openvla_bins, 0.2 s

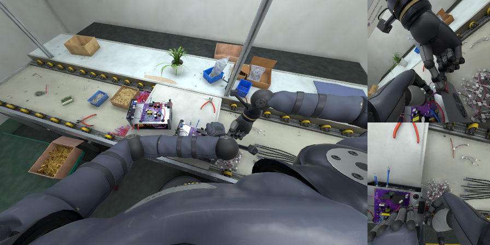R 193 75 566, -60 78 18, 42 13 90, 0, tips 14 42 123, 18 53 125, 6 44 68, -10 41 60, -22 40 55. L 143 68 592, -8 42 90, -17 89 -43, 0, tips 14 -40 126, 17 -54 126, 6 -46 62, -10 -42 56, -22 -42 51. Base. Head -13 60. Camera 730, 0 -51 -86

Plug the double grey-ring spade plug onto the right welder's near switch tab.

128 128 128 128 128 128 0 128 128 128 128 128 128 128 128 128 128 128 128 128 128 128 128 128 128 128 128 128 0 128 128 128 128 128 128 128 128 128 128 128 128 128 128 128 128 128 128 128 128
